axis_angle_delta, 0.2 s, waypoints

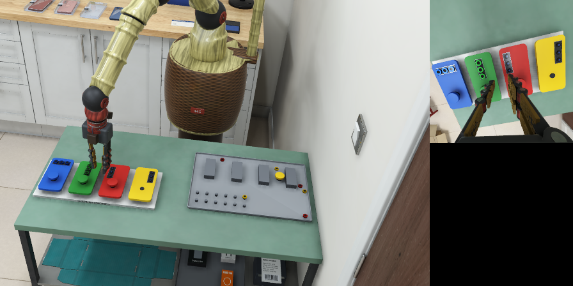R 669 -273 103, 1 -1 -100, 10 100 -1, 32. Base. Camera 1853 207 1220, -78 -6 -62, -14 99 9

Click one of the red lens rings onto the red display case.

position: -3.0 4.9 0.0; rotation: 0.13 0.62 -0.77 0.8; gripper: 2.7
base: 0.0 0.0 0.0
